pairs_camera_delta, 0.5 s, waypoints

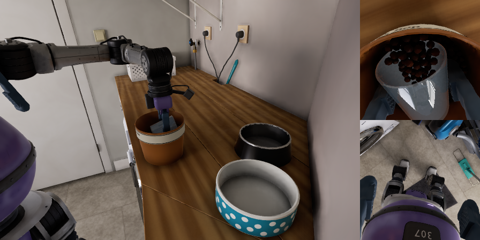R -313 -3 314, 6 89 46, -51 43 -75, 100. L -47 31 625, 7 89 46, 26 43 -86, 56. Camera 398, -6 -89 -46

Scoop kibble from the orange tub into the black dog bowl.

R: position x=+0 y=+0 z=+0 | L: position x=-3 y=-11 z=-5 rotation rx=+6.0 ry=+10.6 rz=-21.3 grip=-6
